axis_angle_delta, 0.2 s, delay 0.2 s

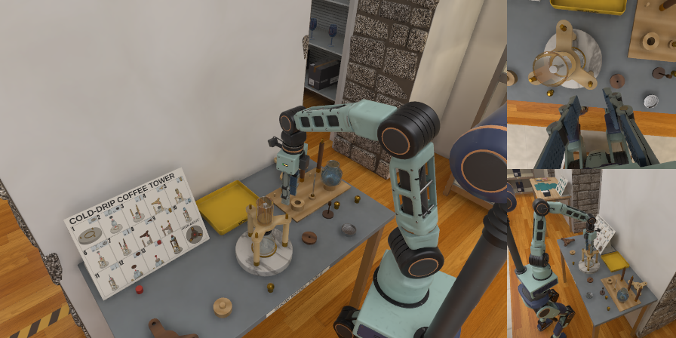R 429 -86 1043, 0 0 -100, 2 -100 0, 42. Base. Camera 62 721 1846, 42 -66 -62, -85 -53 -1

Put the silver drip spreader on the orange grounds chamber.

position: -5.1 -6.0 -5.2; rotation: -0.02 0.04 -1.00 6.9; gripper: 6.8
base: 0.0 0.0 0.0
